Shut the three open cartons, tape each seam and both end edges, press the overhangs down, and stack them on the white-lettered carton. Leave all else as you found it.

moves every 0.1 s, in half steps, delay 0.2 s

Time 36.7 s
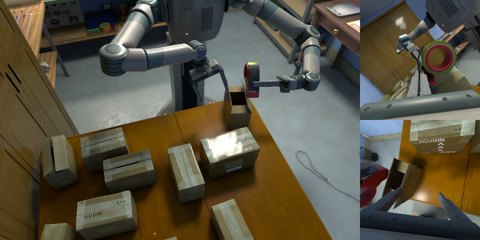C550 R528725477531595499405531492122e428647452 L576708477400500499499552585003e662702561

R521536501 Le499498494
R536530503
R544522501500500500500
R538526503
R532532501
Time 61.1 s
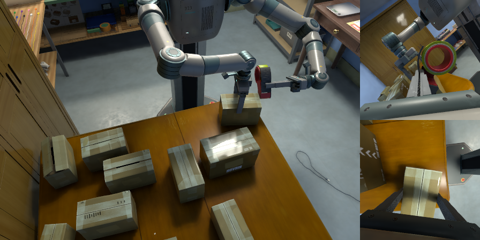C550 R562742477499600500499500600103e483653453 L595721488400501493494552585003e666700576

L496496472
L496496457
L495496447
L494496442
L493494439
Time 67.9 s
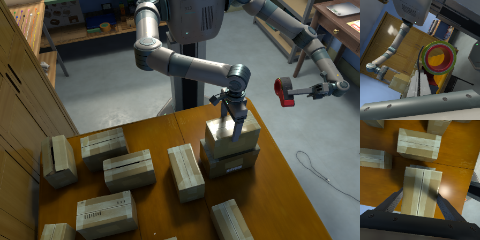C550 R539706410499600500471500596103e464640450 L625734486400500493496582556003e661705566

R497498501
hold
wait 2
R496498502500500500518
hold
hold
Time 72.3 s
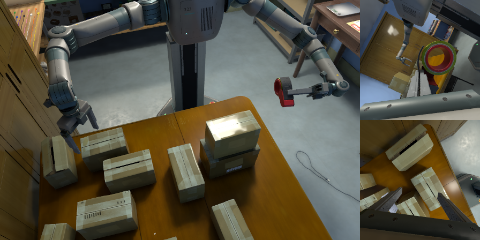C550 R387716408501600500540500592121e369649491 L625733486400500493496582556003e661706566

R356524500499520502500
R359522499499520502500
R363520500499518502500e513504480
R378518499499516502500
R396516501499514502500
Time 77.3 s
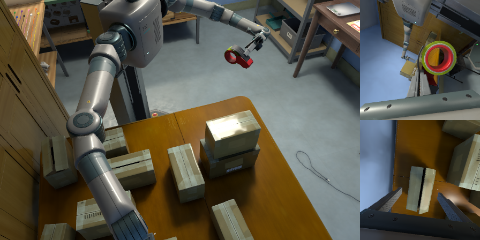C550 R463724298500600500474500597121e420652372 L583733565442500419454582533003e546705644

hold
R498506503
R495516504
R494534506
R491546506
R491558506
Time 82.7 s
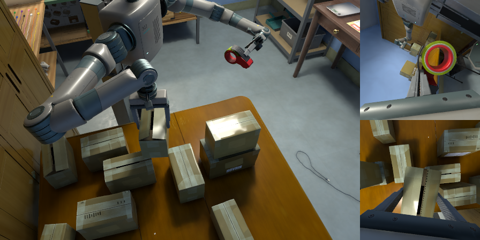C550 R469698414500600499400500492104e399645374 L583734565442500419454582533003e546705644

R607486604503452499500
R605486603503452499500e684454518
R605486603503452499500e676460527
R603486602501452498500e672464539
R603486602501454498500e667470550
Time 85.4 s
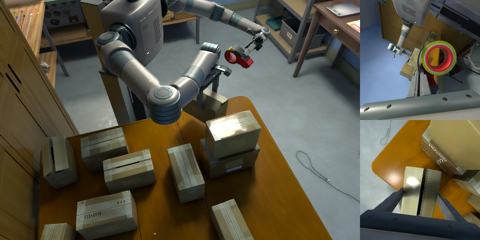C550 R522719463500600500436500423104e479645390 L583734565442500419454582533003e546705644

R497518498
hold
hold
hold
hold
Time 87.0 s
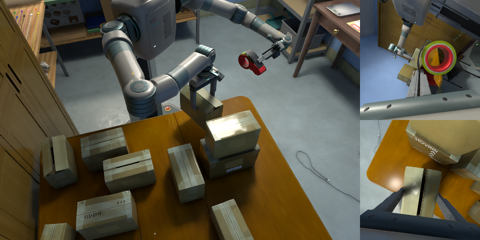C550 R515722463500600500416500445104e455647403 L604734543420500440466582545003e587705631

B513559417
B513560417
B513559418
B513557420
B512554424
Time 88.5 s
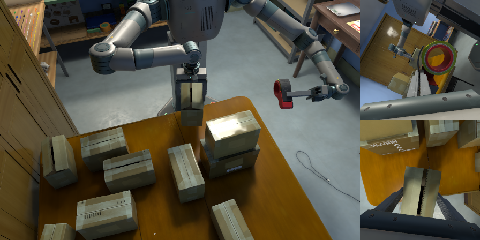C550 R504722468500600500400500502104e419647456 L622734483400500496497582557003e661705562

hold
hold
hold
hold
hold
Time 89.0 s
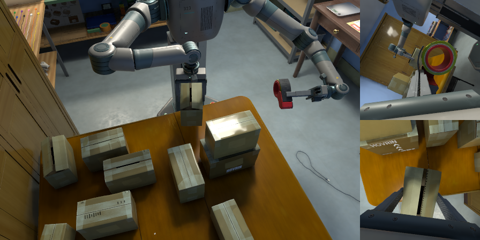C550 R504722468500600500400500502104e420647456 L622734483400500495497582557003e661705562

R507500504 L494488494504500500500
R520504506 L490480486507500500500
R541510509 L481466469513502501500
R559516511 L475452454521502501500
R582524516500498500500 L468434435528502501500
R599528519 L460420421534502502500
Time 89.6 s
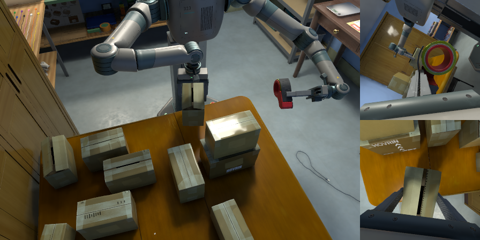C550 R508723469500600500400500502104e426648454 L621731480400500496498580560003e660704559

R614532522 L455410413537502502500
R623534522e632524486 L454408412537502502500
R626536525499498497500e634526494 L458416420535502501500
R628536526e634528501 L464428433529502502500
R626536525499498497500e630532508 L472444450523502500500
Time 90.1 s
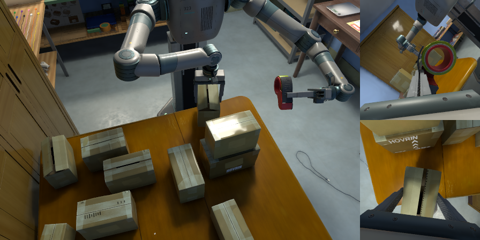C550 R529730472499600500400499501104e451653450 L613715464400500498499563577003e658699545

R622538524e624532514 L479460466516502501500
R609538521498498499500 L487474480
R593540518
R569538515
R549532509499498497500
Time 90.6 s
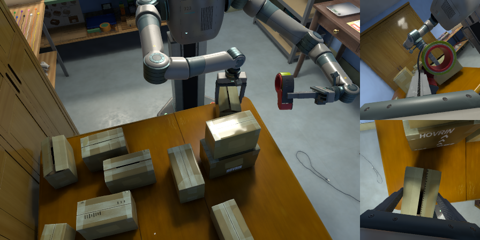C550 R556739476499600500400499500104e475659452 L609706455400500500500552585003e656695538

R526524507
R512518503
R503510502
hold
hold
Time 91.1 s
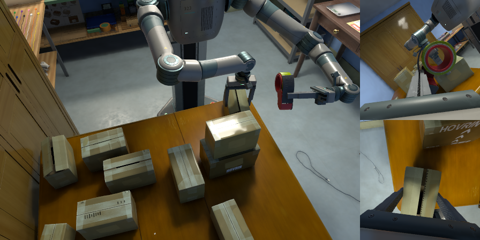C550 R562744477500600500400500499104e482663454 L608706455400500500500552585003e656695538

hold
R498498503500500500518
hold
hold
R497498501
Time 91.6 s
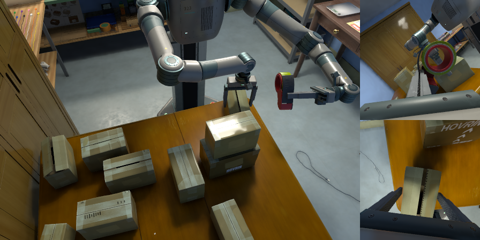C550 R562744477500600500400500499122e482663454 L608706455400500500500552585003e656695538

R497492501 L489496503
R497478501 L476498504
R492458502499500497500 L452500505
R483438501500500496500 L425500507
R462428500500500488500 L400500509e499518516
R441430501502500482500 L383502510
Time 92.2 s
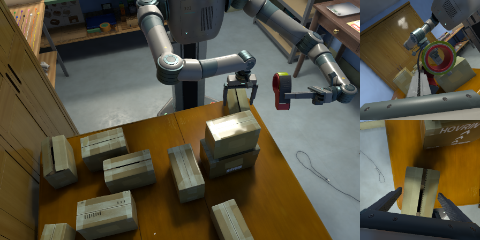C550 R562739477501600500400501499122e480660454 L603706455400500500500552585003e656697540

R420448500501500475500 L375502511
R410474500501500472500 L370502511
R410508500502500471500 L372504509
R415538501502500471500 L376506510
R426558501500500474500 L389516508e475528487
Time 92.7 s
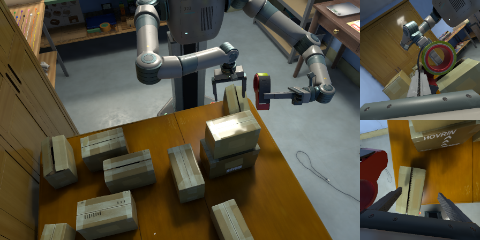C550 R548730477517599500402517499122e456658450 L578707457400500499500552585003e655702542

R440564502501500479500 L408530508e476528490
R458556502500500486500 L436544507
R477544502 L464554506
R492528502 L483550504
L494540501
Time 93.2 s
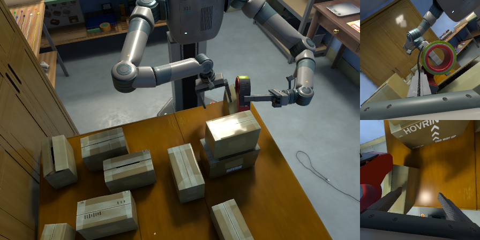C550 R536743477531595500405531499122e435670453 L561715458400500499500552585003e651708541

L498526503
hold
hold
hold
hold
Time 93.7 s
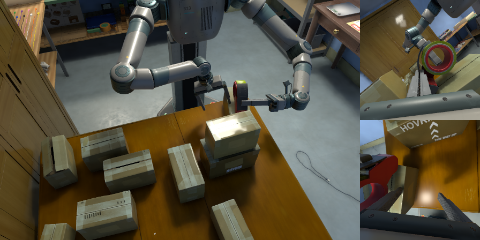C550 R536743477532595500405532499122e434672453 L561719458400500500499553585003e649710541

R496504502 L497504501
R497506501 L499506502
L497506508
L497506520
R497506501 L498506537
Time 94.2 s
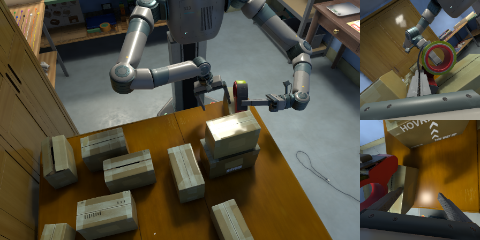C550 R536743477533595500405533499122e433672454 L561719458400499500499553585003e649710541

L497506554
L497506569
L497506576
L498506579e529492559
L497506581e531488560
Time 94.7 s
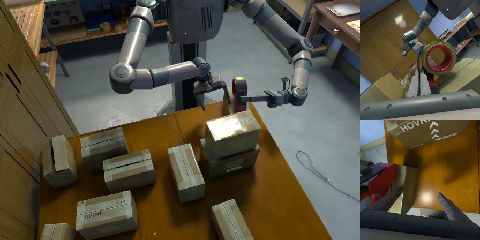C550 R536744477533594500406533499122e433672454 L561719468400499499499553585003e653711550

L497506581
L497506581
L497506581
L497506581
L497506581
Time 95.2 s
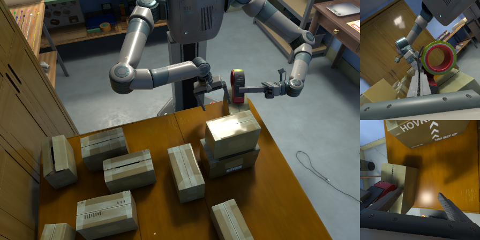C550 R536744477533594500406533499122e433672454 L561719483400499499499553585003e659709562

L497506581
L498506579
L498506579
L497506573e520472550
L497506564
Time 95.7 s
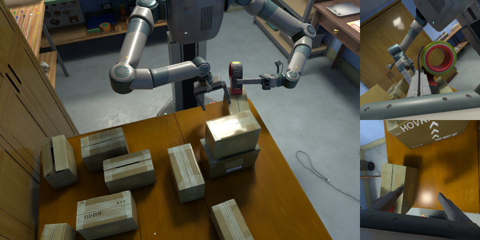C550 R536744477533594500406533499122e433672454 L560719499400499499499553585003e663705575

L498506548
L499504532
L501494517
L508482510
L532478506
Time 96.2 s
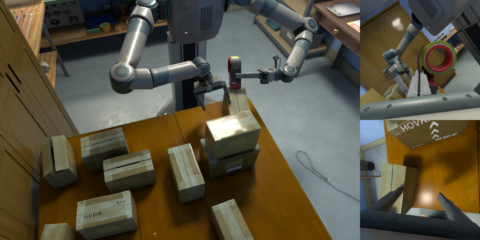C550 R536744477533594500406533499122e433672454 L560719506400499499499553585003e666702581

R496504502 L561476505
R497496501 L592486501
R501484503 L617492493
R512468503501502510500 L632496467
R528456504499500513500 L638496433e501494461
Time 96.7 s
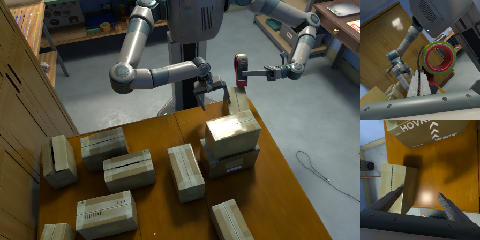C550 R536743477532595500405532499122e433672454 L576716506400500499500552585003e669695585

R548456502500500519500 L631496393
R566462501500500523500e627446485 L615496362
R577468501500500526500 L580496345
R581470503499500528500 L548496344
R580472505499500528500 L519494371
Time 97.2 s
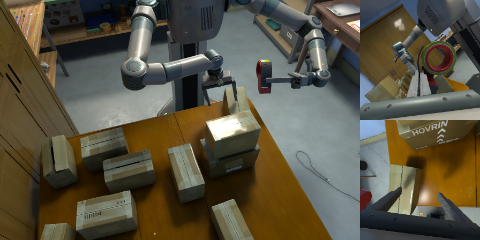C550 R548735477518598500402518499122e453662450 L600716483400500500500552585003e666698569

R575472504499500528500 L502494402
R561478505498500522500 L497494441
R546482505499500516500
R526490504
hold
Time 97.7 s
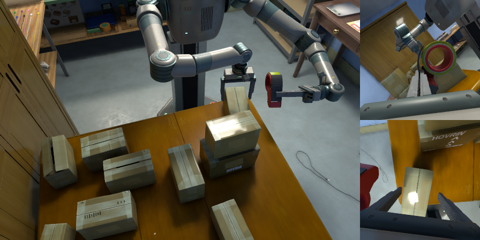C550 R562731478501600500400501499122e478655453 L602716467400500500500552585003e659702551

hold
hold
hold
hold
R499508502
R497518501
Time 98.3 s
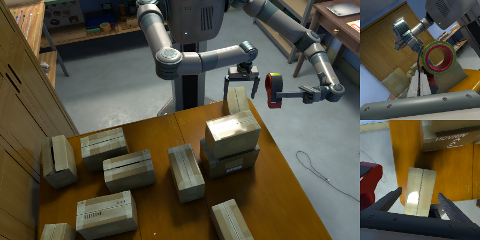C550 R562730477500600500400500499122e481655454 L602716466400500500500552585003e659702550

R496534502
R496546502
R498554503
R498556503
R499548502
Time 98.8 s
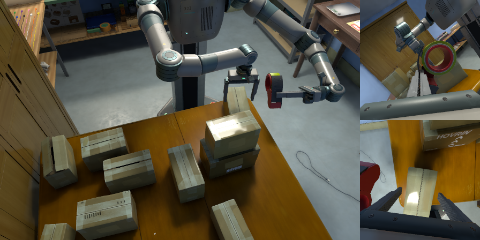C550 R562737478500600500400500499122e481659454 L602716466400500500500552585003e659702550

R497538501
hold
hold
hold
R498500503500500500479
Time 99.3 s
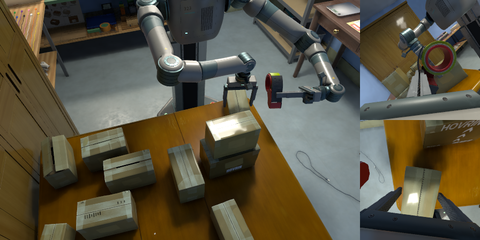C550 R563745477500600500400500499122e481664454 L602716466400500500500552585003e659702550

hold
hold
hold
hold
R497498501500490500500
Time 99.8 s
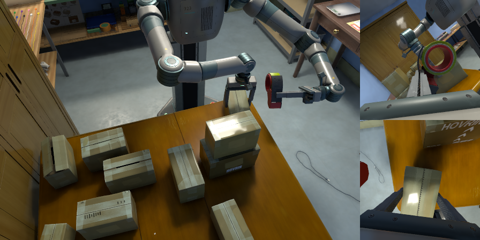C550 R563745478500600500400500499104e482664454 L602716466400500500500552585003e659702550

R497498501500476500500
R497498501500448500500
R497498501498422499500
R497498501498394499500
R497498501498376499500
R497500501497366501500
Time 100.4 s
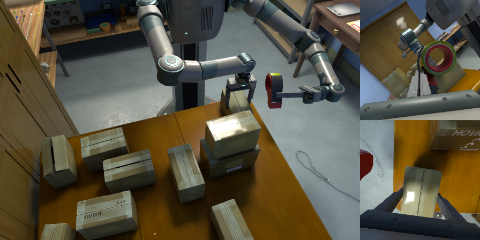C550 R563745478500600500407501462104e482663454 L602716466400500500500552585003e659702550

R499500502498362499500
R499498502498370499500
R497498501498384499500
R497498501498412499500
R497498501498438499500
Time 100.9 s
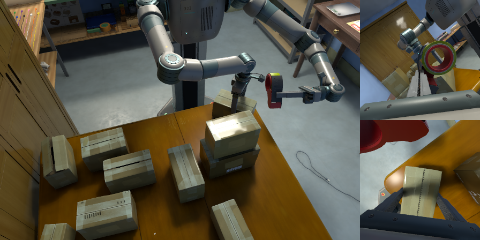C550 R563745478500600500473500404104e482660454 L602716466400500500500552585003e659702550

R497498501498466499500
hold
hold
R499498502500498500500
hold
